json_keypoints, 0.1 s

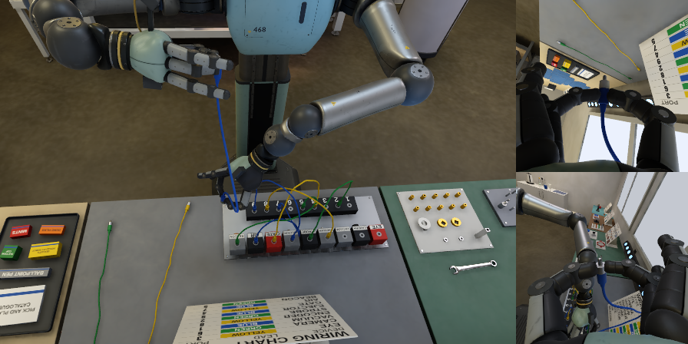R 512 -169 703, 5 99 -14, 94 0 34, 6, tips 0 -14 128, 23 78 145, 0 9 130, -23 79 145. L 554 -187 304, 21 -62 -76, 86 48 -16, 7, tips 0 15 129, 23 -78 145, 0 -9 131, -23 -84 143. Base. Camera 975 -169 1049, -56 10 -83, 9 99 5
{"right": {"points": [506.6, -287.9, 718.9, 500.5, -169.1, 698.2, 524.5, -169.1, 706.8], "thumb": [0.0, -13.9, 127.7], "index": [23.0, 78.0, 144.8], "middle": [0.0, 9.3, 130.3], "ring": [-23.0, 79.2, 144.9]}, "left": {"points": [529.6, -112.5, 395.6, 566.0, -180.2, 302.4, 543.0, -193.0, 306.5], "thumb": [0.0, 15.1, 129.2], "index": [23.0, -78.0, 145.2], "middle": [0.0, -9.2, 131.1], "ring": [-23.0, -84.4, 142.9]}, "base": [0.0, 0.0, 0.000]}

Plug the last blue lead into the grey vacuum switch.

{"right": {"points": [507.8, -273.6, 719.8, 504.3, -154.8, 700.1, 523.1, -154.8, 706.9], "thumb": [0.0, 1.1, 118.5], "index": [23.0, 78.0, 144.7], "middle": [0.0, -15.5, 110.4], "ring": [-23.0, 78.9, 145.1]}, "left": {"points": [533.8, -91.7, 396.2, 566.7, -161.6, 303.9, 549.3, -170.9, 306.9], "thumb": [0.0, 6.4, 124.5], "index": [23.0, -77.1, 145.2], "middle": [0.0, 5.7, 121.1], "ring": [-23.0, -88.0, 140.3]}, "base": [0.0, 0.1, 0.000]}
